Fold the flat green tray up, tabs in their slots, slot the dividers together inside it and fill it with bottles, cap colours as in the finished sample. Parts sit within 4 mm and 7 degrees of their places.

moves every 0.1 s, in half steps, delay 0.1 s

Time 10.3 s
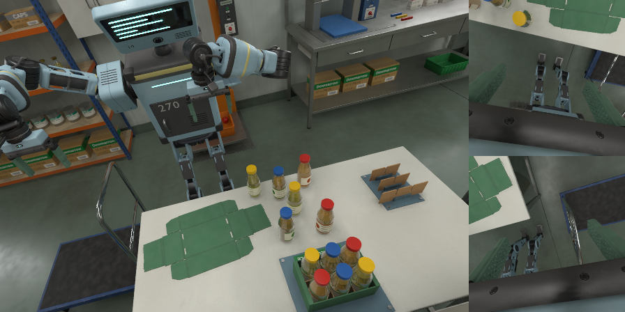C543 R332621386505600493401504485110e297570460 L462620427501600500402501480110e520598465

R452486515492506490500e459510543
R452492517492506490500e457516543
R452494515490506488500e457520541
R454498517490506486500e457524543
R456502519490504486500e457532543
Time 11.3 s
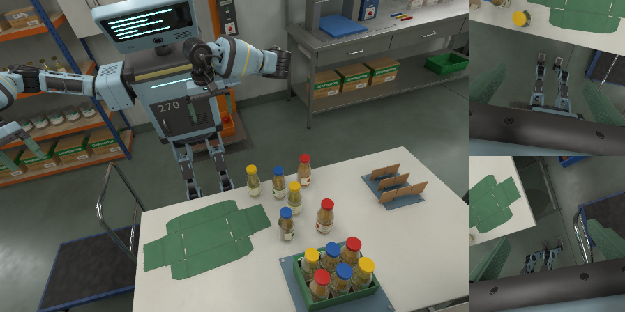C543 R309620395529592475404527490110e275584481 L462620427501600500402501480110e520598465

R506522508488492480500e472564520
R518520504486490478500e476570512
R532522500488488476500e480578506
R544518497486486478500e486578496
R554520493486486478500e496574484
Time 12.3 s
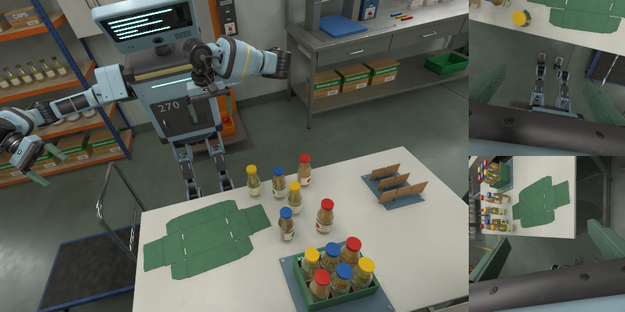C543 R329631392569565469428558462110e269625477 L462620427501600500402501480110e520598465

R573554449510498494500
R575560449514500498500
R579564449514500502500
R585566453516500506500
R593562459516500510500
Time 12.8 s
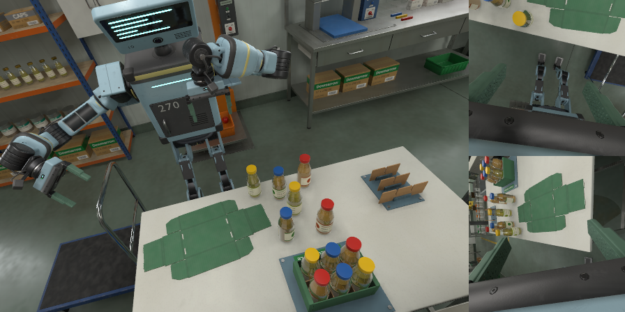C543 R350646378573565477432565466110e283642457 L462620427501600500402501480110e520598465

R599554464514500512500
R602548470512500514500
R604542476510498518500
R602534482508498520500
R602526486504498520500
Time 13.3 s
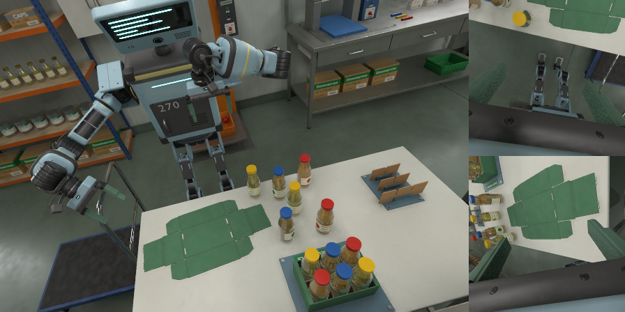C543 R376660369564576487424560473110e305647439 L462620427501600500402501480110e520598465

R598522492502498522500
R596516495498498522500
R590510497496498522500
R584504499494500524500
R578500501492500522500
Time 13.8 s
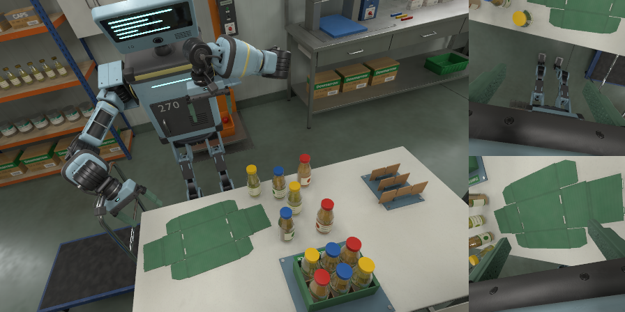C543 R403666366548587488414544473110e328643428 L462620427501600500402501480110e520598465

R574496503492500522500
R566494503490500520500
R560488505488500520500
R554488505488500518500
R550486505488502516500
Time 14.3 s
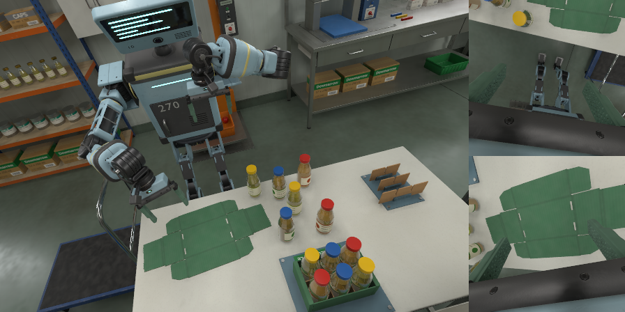C543 R422664367529594480407523470110e348636423 L462620427501600500402501480110e520598465

R544488505488502514500
R538486505488500514500
R532486504490500512500
R528486504490502510500
R522490504492502508500
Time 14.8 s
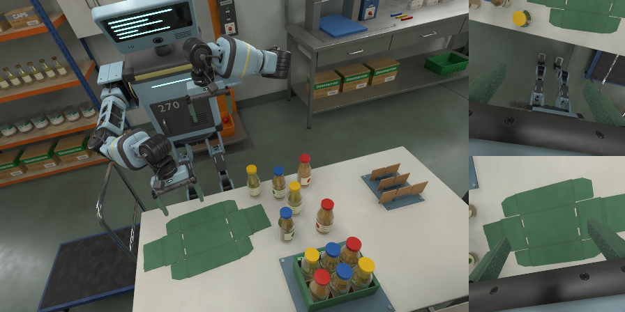C543 R434661368516594470405507469110e361631423 L462620427501600500402501480110e520598465

R518492502494500506500
R512492500494500504500
R508494502
hold
hold
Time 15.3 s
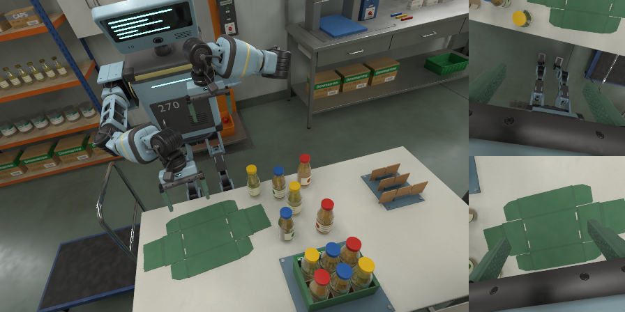C543 R438658369511593464405500470110e366628424 L462620427501600500402501480110e520598465

hold
R500520500500500500495 L490520504498500500497e504496504
R500544500500500500485 L476544508496500500490e504492506
R500572500 L462568511494500498500e504488508
R500588500500500500490 L452584513492500498493e498484504
R498600502 L450594515492500500500e490502492
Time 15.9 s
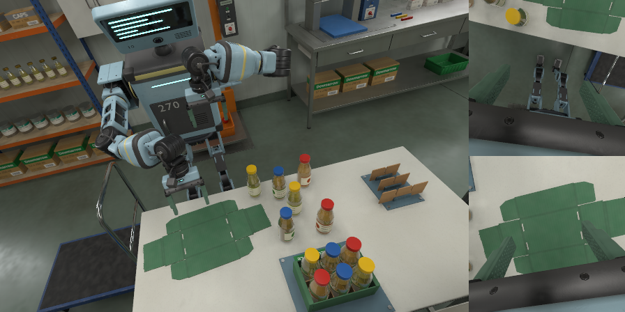C543 R438667369511593464405500470095e366633425 L458628429501600497402501480100e521596466

R498602502500500500490 L450594515492500500493e486524480
R500596500498500500500 L448592515490500500500e478532474
R500598500500500500495 L448594515492500500493e472536472
R500576500500500500500 L448594515492500500500
R500552500 L448592515490500500494
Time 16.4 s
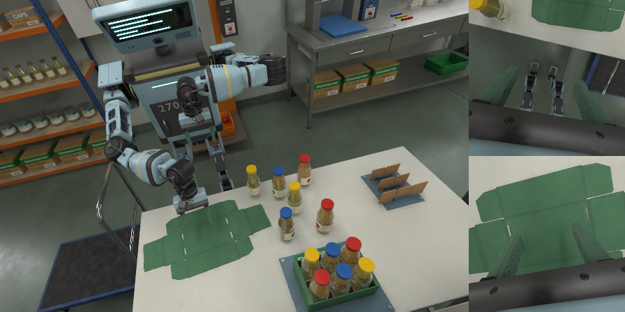C543 R438694369511593465405500470070e366646428 L444654432503599489402501480079e516602461

R500530502 L450594517492500498500
L450594515492500498493
L448594515490500500500
L450590515490500500496e446546475
L460572511494500500500e452536481
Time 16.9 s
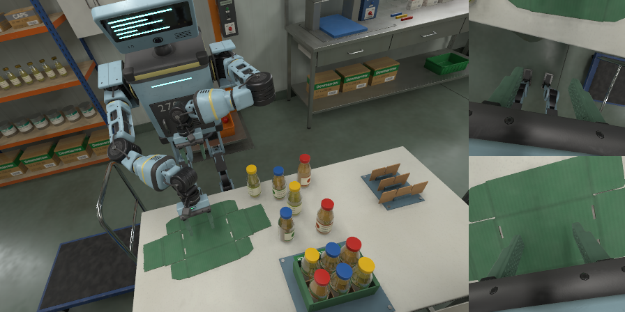C543 R438701369511593464405500470070e367649430 L429680437504598480402500480066e503615452

L472550508496500500500
L484526504
L496508502
hold
hold
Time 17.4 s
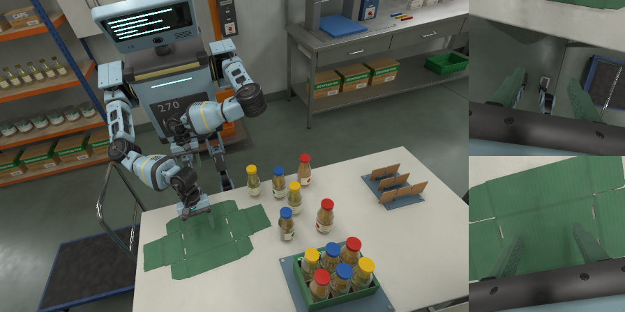C543 R438701369511593464405500470070e367649430 L423691439505597477402500480062e495621449

R502522502 L500500500
R504546504
R504566508500502500500
R502566506
R484552504500502500500
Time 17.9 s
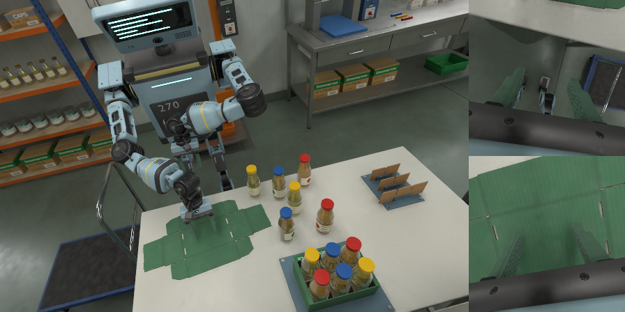C543 R439710370511593464404500471070e369653432 L423692439504597477402500480062e496621449

R464530499500504500500
R440514501500508498500
R420512511500510500500
R416514525502510502500e406518497
R421514541502508502500e408516503
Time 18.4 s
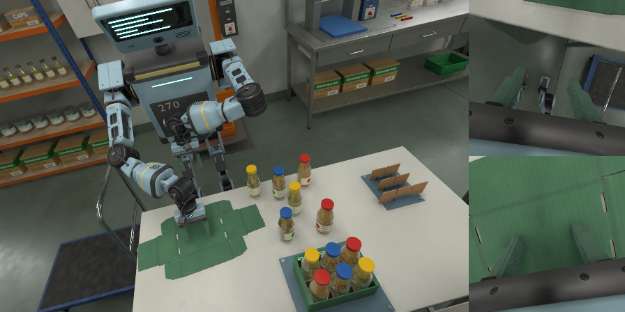C543 R429716371510592463403501475069e358658432 L423691439504597477402500480062e496621449

R433514559504508502500e416518511
R443510567
R461496551
R480478522504502500500
R506464468502502500500
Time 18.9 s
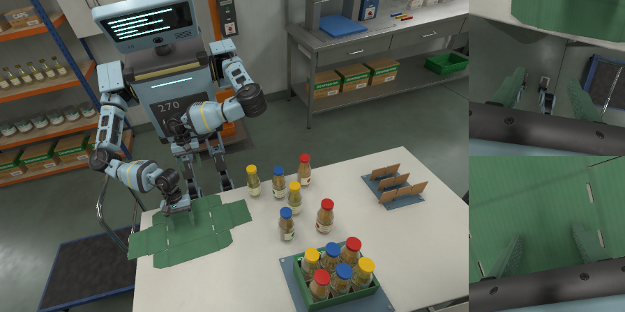C543 R413716384508592463402500480070e337662434 L423692439504597477402500480062e496621449

R525464424
R531468406
R529470406
R525476422
R519484444
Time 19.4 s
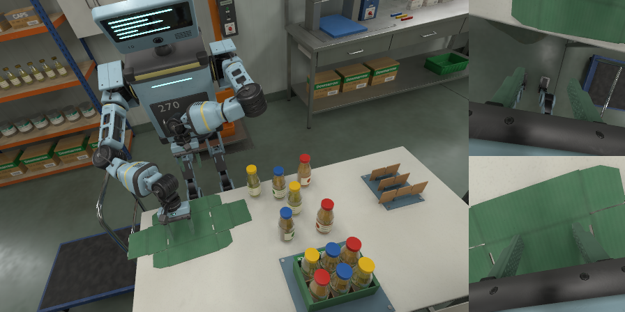C543 R418707367508593464402501481070e350654429 L423691438504597477402500480062e496621449

R508490470
hold
hold
hold
R508510484494498498500 L496512506494500498492
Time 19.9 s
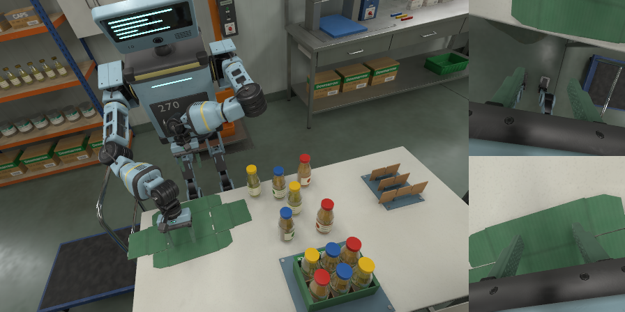C543 R421705359508593464402501481070e357651428 L423691439504597477402500480062e496621449

R519518464488496498500 L492528512486500496473
R527528448480492496500 L486546520478500496500
R531532438476490494500 L482558528470500494469
R523538454482492496500 L480562532468500492500
R510536480490496498500 L480562530468500494485
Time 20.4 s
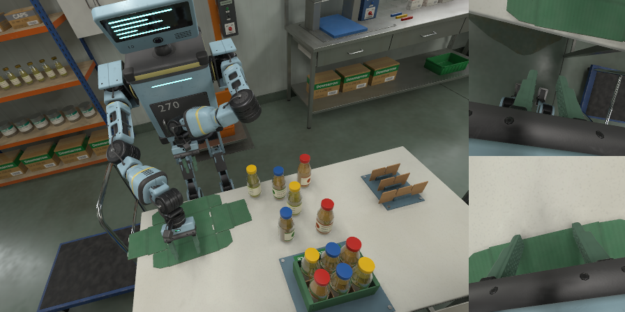C543 R426710349513587453403501476070e366651430 L420700443508592462402500480021e487627448

R496530508498500500500 L480562524470502496500e430548501
R488520528504502502500e464514497 L484562516476502496495e436546507
R479508542508504502500 L492564500484500496500e460542509
R477506554512504502500 L498564488492500498500e482538510
R475506558512504502500 L502552484
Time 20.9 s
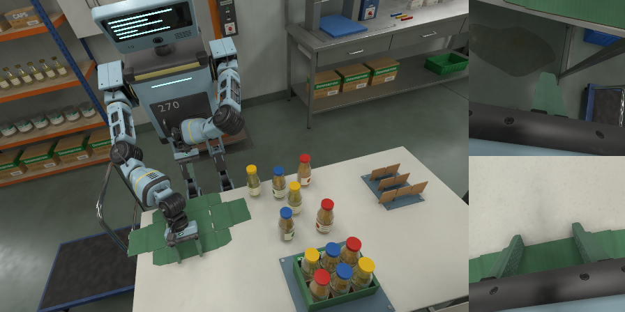C543 R425716351513587452403501476070e364654431 L415717448512580441402501481000e471640448

R475504558512504502500 L502534488e508528508
R475504558512504502500 L502518494e510520506
R477504556512504502500 L502506498
R479504546510504502500
R485502534510504502500
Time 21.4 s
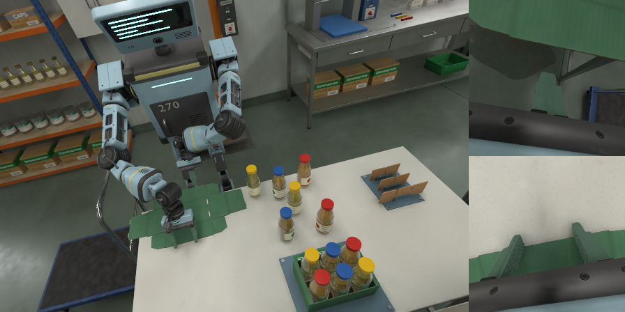C543 R418717366509591460402501479070e349658431 L416726445512579440402501481000e471646450

R490490518510502502500
R492478508510502502494
R486478512518502504500
R476492524530500506490
R472500530536500507500
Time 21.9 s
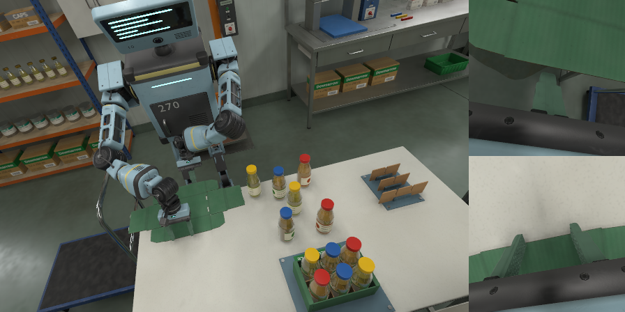C543 R415714372506595470402500481064e346657431 L416726445512579440402501481000e471646450

R472502530534500507500
R480512526524500504500
R488522520514500502500
R494524512
R498518506502500500500
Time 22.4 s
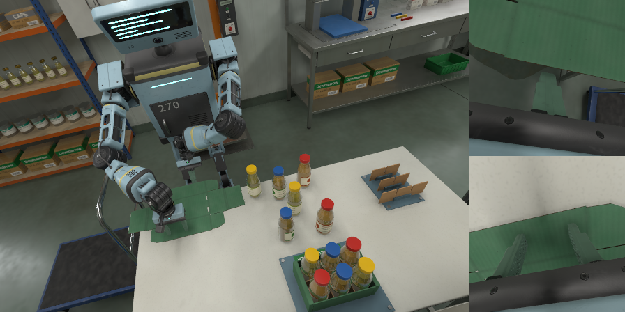C543 R408716379502600494402501481059e347657431 L416726445512579440402501481000e471646450

R498514504
hold
hold
hold
L500498494498504506500
L502498490498508512500
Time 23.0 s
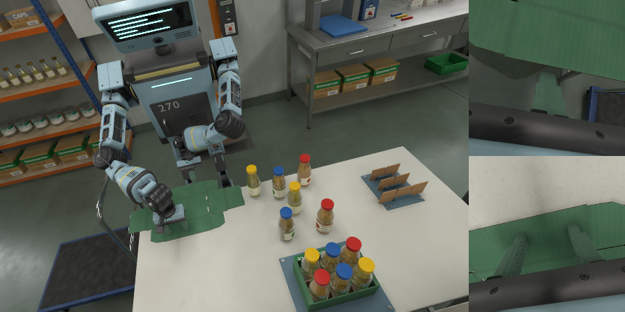C543 R408717380502600495402501481059e347657431 L416726445512579440402501481000e471646450

L504498488496514518500e550500503
L504494486496518522500e568506509
L504480486496516522500
L504462486498512516500
L502442486502508510500
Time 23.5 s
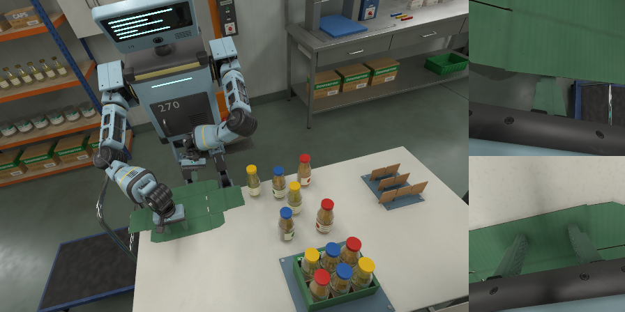C543 R408717380502600495402501481059e347657431 L417724442492577437401484493000e485645451

L504426480506502504500e530438490
L504422474512500502500e526426490
L504424470516498502500e532424494
L507426464518498502500e534426501
R498516504 L509428460518500502500e536428507
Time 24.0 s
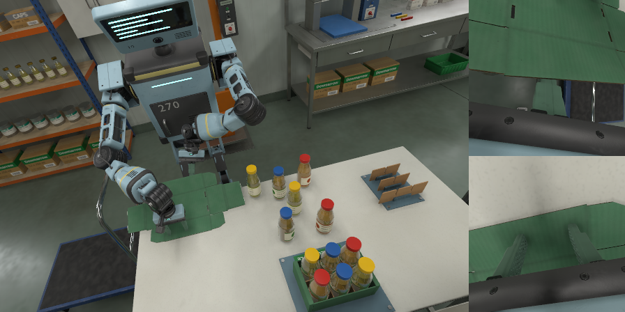C543 R408717380502600494402501481059e347657431 L418706438485582444402479495000e494629449

L509432454518500504500e534432511
L509438450518500504500
L507452456514500502500
L504468468508498500500
L500492490502498500500
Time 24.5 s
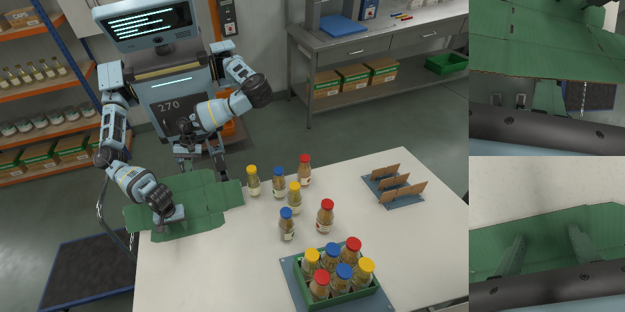C543 R408717380502600495402501481059e347657431 L420689427483589457403477492000e502613452

L498512510496500500500
L496530526492500498500
R498514504 L493540534488500498500
R500510506 L493548534486500498500e476538490
R500506506 L494550532486500498500
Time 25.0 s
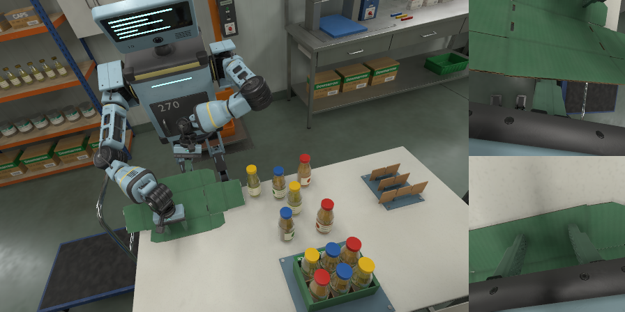C543 R408717380502600495402501481059e347657431 L419693431484587454403478492000e500617451

R502496508e494494498 L494552528486500496500
R504488508 L496554526486500496500
R504478504 L496556522486500498500
R502478510500500500511 L498560520486500498500e472556502
R493482538 L498560516488500498500e472550504
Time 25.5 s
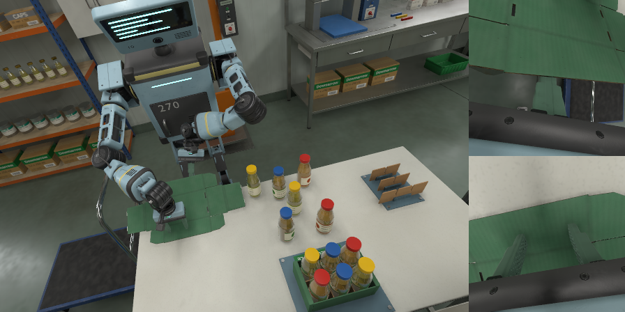C543 R409714381502600495402501481059e346656430 L418707438486580442402479495000e493631449

R483490568500500500521 L498558512492500498500e478546506
R477506580 L498556508496500498500
R479520576500500502504 L498552508498500500500e496552514
R487532548500500504500 L498540510498500500500e504550516
R494536520500500506500 L500526510e506538514
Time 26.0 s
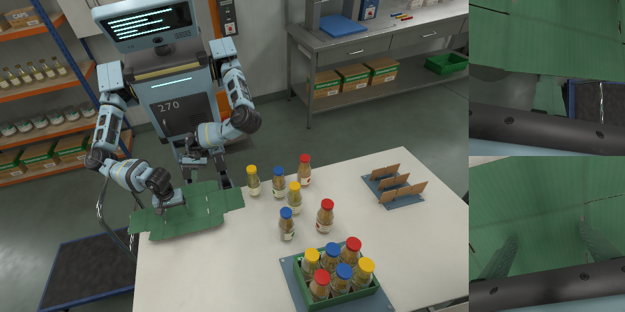C543 R405713397501600494402500481088e334660434 L417722441487576437402480497000e488644451

R498530504500500508500 L500512506e504520508
R500524502
R498526502 L500502500
R498526502
hold
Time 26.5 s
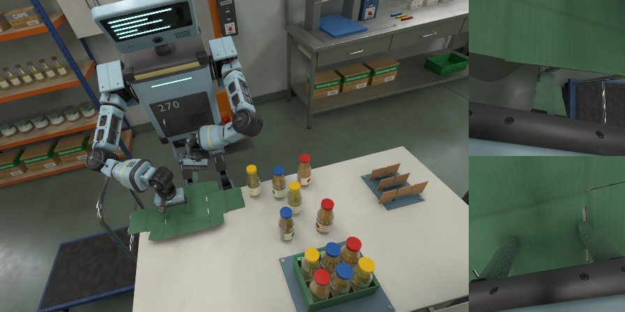C543 R404717399499600494402498481087e334662435 L417726443487576436402481497000e489649453

R498524502500500508500
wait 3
L502500496
L502500494
hold
hold
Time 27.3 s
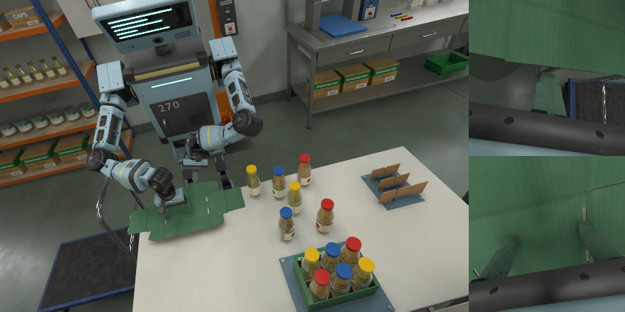C543 R404717399500600494402499481087e334662434 L417726443487576436402481497000e489650453

hold
L504496490
L506488484500502502500
L506474484500508506500
L504462488504510510500e536460497
L502456490512510516500e544450499
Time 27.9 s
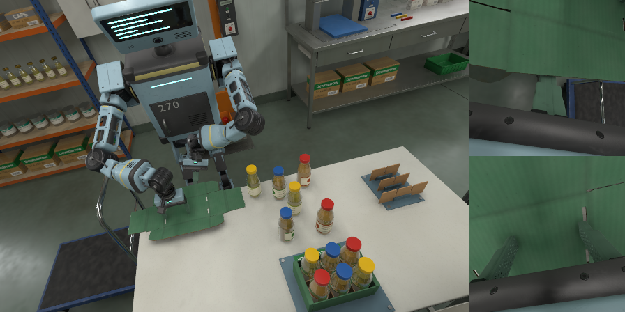C543 R404717399500600494402499481087e334662434 L418723440484576437402479499000e492647453

L504456488520508518500e554442503
L504458484526508518500
L504460478530508520500
L504464474530506522500
L504466470530506522500
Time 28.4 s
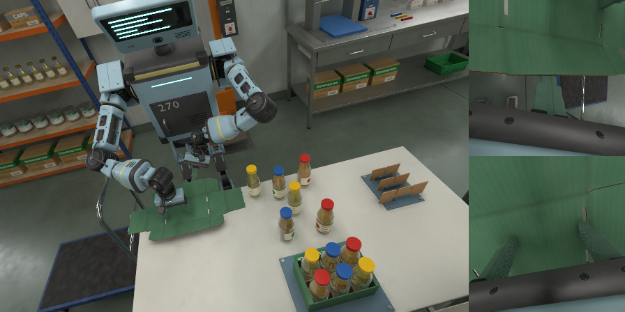C543 R404717399500600494402499481087e335662435 L418712438467583455407463502000e505632454

L505472466530504520500e520434504
L507476462528502520500e504430498
L505484466524500514500e488434494
L504492472518500510500e474440490
L504496478516502506500e462440487
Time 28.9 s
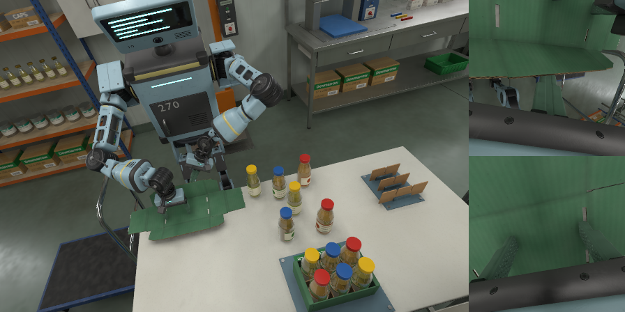C543 R404717399500600494402499481087e334662435 L419706431450584478415448493000e509616455

L506496478516500506500e456440487
L509496462510496504500e466460491
L509500454506496504500e494502498
L507504456506498502500
L507512454504500502500
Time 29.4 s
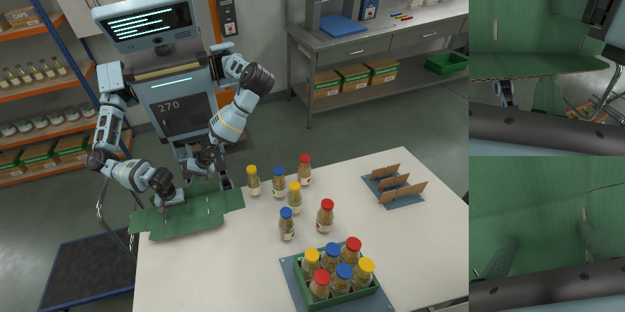C543 R404717399500600494402499481087e335662435 L421704425445583488418444487000e503605453

L509522450
L509532454
L507536466
L504534480
L502532490
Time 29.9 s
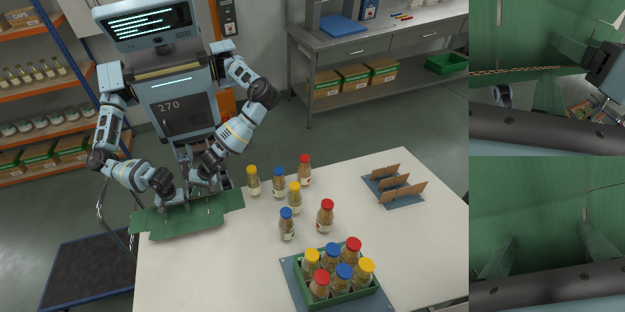C543 R404717399500600494402499481087e334662435 L422709414444582489419443486000e507621454

L504526490
hold
hold
hold
hold
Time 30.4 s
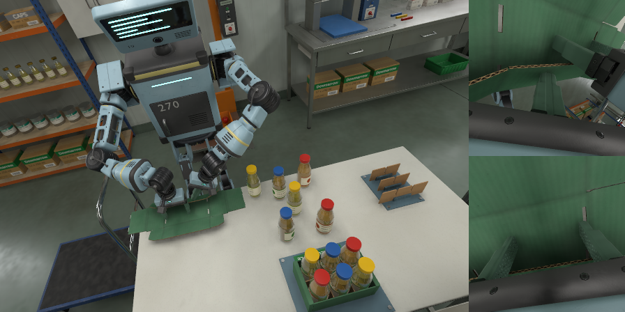C543 R404717399500600493402499481087e335662435 L422712414443582490419443486000e507624454

L504516494
hold
hold
hold
hold
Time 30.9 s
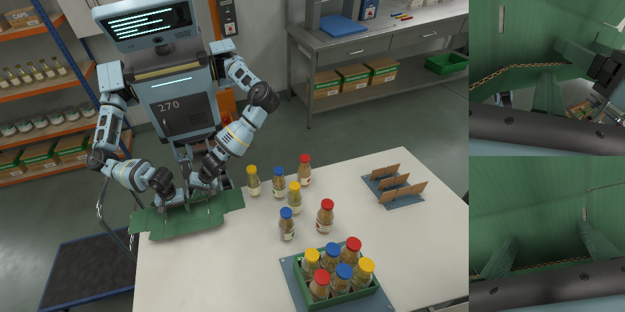C543 R404717399500600494402499481087e335662435 L422712414444582490419443486000e507624454

hold
hold
hold
hold
hold
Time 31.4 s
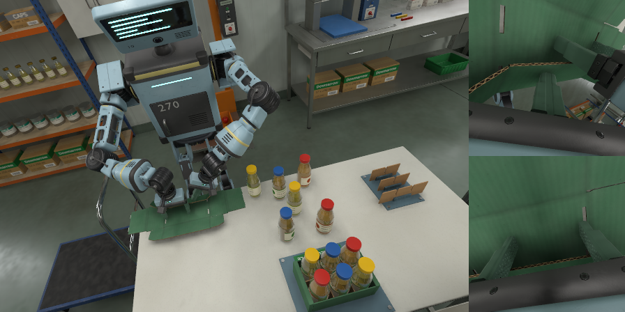C543 R404717399500600494402499481087e335662435 L422712414444582490419443486000e507624454

hold
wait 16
L504508496
L502492502
L500474514
L495462534
